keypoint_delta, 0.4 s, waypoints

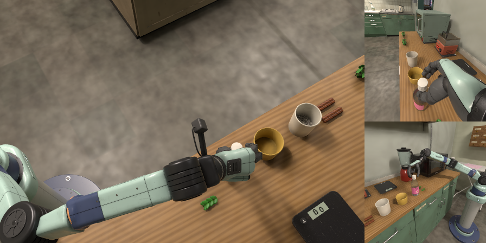R 134 827 317, 9 83 54, 100 -9 -3, 44, tips 15 18 124, 24 76 126, 6 76 126, -10 40 66, -22 39 59. Camera 1019, 0 90 43, 100 0 0

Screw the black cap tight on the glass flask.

R508502498479500494488499512t500499500r500500500l500500500
